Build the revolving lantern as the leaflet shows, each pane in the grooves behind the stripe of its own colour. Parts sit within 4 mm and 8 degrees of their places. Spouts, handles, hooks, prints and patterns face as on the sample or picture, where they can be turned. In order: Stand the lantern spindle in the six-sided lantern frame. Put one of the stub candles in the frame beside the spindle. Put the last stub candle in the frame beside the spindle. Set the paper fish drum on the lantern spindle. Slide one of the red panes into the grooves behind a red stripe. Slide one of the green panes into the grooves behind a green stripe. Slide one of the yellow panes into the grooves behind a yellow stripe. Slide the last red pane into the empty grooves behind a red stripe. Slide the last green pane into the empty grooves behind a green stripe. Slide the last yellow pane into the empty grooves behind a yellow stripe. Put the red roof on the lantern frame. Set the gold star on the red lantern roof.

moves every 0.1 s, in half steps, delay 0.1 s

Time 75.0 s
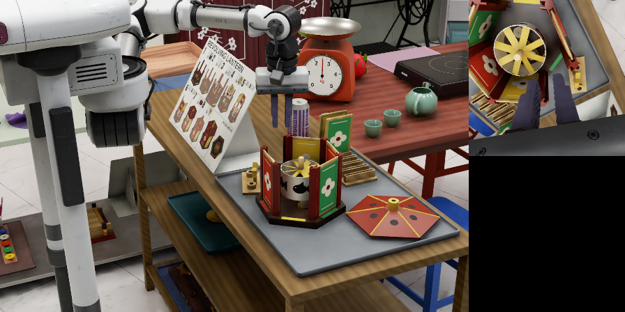C526 R528675643498600499400498508016e444623675

R571506588502564504500e558518501
R571512588502564502500e556524501
R573514588502562502500e562522497
R571514588504562502500e564516493
R573512588504562502500e565514488
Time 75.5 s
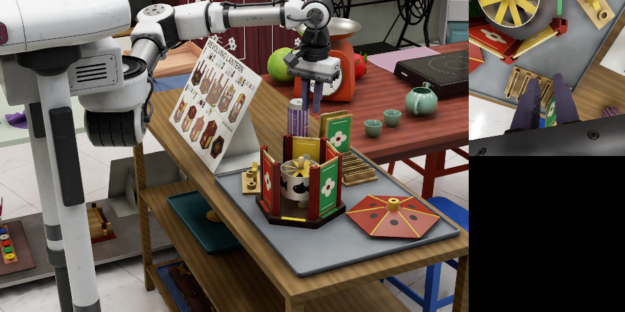C526 R548677666496600502421496561016e460628674

R571514588504562502500e567516486
R571516588504562500500e567514482
R560526577506554500500
R543540556506538500500
R524544533504522500500
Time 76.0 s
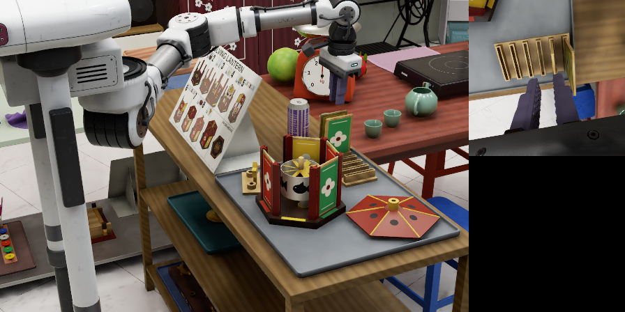C526 R564683686497600506459493591016e476633670

R509534516
R502516506
R500506502
hold
hold
